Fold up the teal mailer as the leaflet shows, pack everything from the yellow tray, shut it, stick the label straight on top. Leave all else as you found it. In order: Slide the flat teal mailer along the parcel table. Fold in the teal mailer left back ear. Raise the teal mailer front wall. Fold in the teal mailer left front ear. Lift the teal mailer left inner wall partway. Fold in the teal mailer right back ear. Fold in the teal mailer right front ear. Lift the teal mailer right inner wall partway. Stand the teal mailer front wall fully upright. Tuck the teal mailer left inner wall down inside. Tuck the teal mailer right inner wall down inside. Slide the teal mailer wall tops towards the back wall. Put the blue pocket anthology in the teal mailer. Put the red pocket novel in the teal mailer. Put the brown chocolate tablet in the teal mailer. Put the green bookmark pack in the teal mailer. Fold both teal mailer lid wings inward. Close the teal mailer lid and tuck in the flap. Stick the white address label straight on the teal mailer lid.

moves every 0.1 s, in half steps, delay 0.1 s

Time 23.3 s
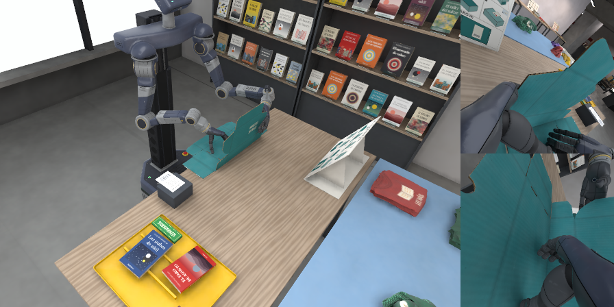C542 R505770561527584453588498547081t513499624i517596625m504596625r488597622l472597606e401752592 L550740584420522444440482578096t515512623i521393624m504394626r487393622l472396602e510741672

L542526464513490534500e536472474
L536534467513490534500i500501500e530472473
L535538468513490534500e532470475
L524530477509492527500
L511514491505496513500
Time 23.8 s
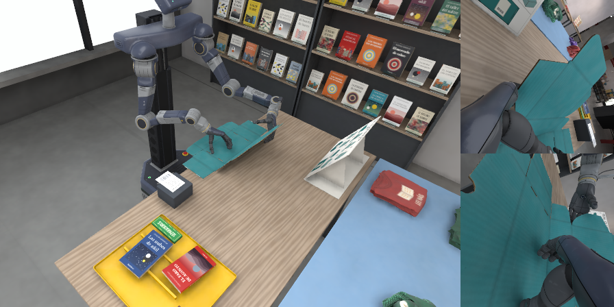C542 R505770561527584453588498547081t513499624i517595625m504596625r488597622l472597606e401752592 L560747575421503439444455570096t515512623i521394624m504393626r487393622l472396602e519734666

hold
L500498500
Li500501501
hold
Li500500501
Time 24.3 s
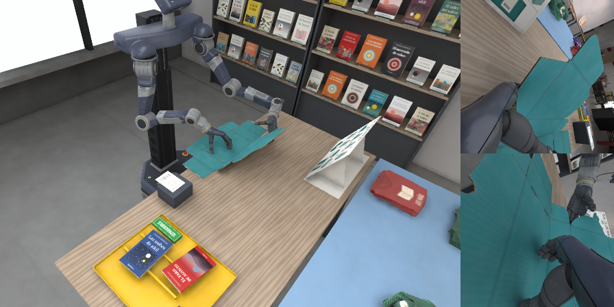C542 R505770561527584453588498547081t513499624i517595625m504596625r488597622l472597606e401752592 L560748575421503439444454569096t515512623i521395624m504393626r487393622l472396602e519733665

L501500497
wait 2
L500500500
hold
R497510499t502503501i504497500m500496500r500495500l501496502 L504500507t500496501i500504501m500504500r500504500l500503502
R499486498502498508500t502513501i503492501m500494500 L525500534t500489502i500512501m500512500r500512500l500509505
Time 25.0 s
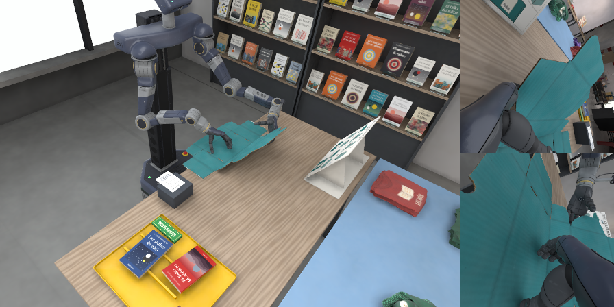C542 R505770561527584453588498547081t513499624i517596625m504595625r488597622l472597606e401752591 L560748575421503439444454569096t515512623i521396625m504394626r487393622l472396602e519733665

R501460497505496509500t503525500i503486501m500491500 L547498565t500488501
R503460494509492511500t502530498i501484501m500491500r500498500 L556496581t500494500i500507499m500511500r500510500l501508504
R506480494515488514500t500491499i501503499m500501500r500499500 L554496584501502497500t500497500i500500499m500504500r500504500l501503501
R508494493517488513500 L539500567504504495500m500500499r500503500l500502501
L516500532t500490500i500503500m500501499
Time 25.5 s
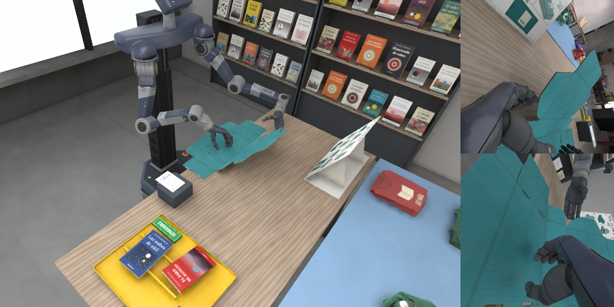C542 R506764560521590463585502553055t515516625i521585626m504587625r488591622l473593608e406746572 L574748593421504439444454569078t515500625i521408626m504408626r488407622l473408608e528727671

Ri500503500 Lt500481500i500509500m500504499
Rt500498500 L496498500t500498500i500502500m500502500
R497498502500500500500 Lt500506500i500498500
hold
hold
